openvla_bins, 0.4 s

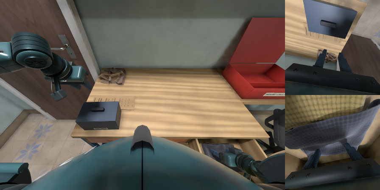R 435 314 563, -2 17 98, -100 -1 -1, 80. L -250 -36 430, 0 31 95, -100 0 0, 38. Base. Head 0 49. Camera 1296, 0 -66 -75

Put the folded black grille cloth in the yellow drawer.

128 118 137 128 128 128 185 128 128 128 128 128 128 88 128 128 128 128 128
